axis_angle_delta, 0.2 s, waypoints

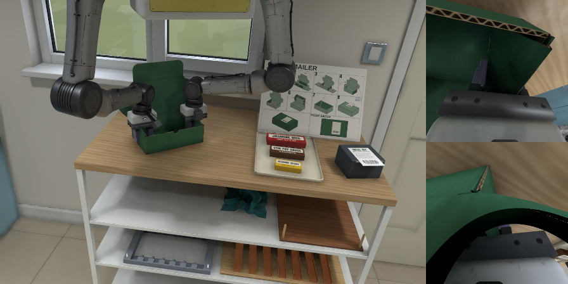R 236 -98 24, 0 0 -100, 16 -99 0, 9. L 201 111 31, 0 1 -100, -17 99 1, 36. Base. Camera -960 308 659, 81 -34 -48, -35 -93 6

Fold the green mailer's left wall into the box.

right position: -0.1 -0.3 -0.9; rotation: -0.39 0.79 0.47 0.3; gripper: 0.1
left position: -0.4 1.3 -0.4; rotation: -0.98 -0.17 0.08 0.8; gripper: 1.6
base: 0.0 0.0 0.0
